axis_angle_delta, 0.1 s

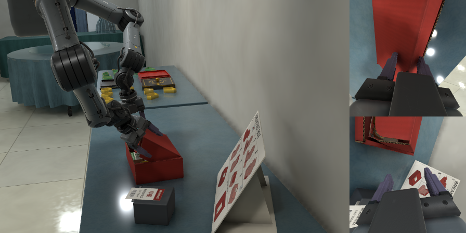R 326 -187 959, 66 28 -70, 59 39 71, 77. L 306 32 952, 20 0 -98, -98 -1 -20, 49. Base. Camera 107 -1515 1479, 21 93 -30, 97 -24 -4

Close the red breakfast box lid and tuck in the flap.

right position: -2.0 -2.5 0.6; rotation: 0.09 -0.26 -0.96 9.1; gripper: 3.7
left position: -0.2 0.0 -0.9; rotation: 0.02 -1.00 -0.01 8.1; gripper: 4.9
base: 0.0 0.0 0.0
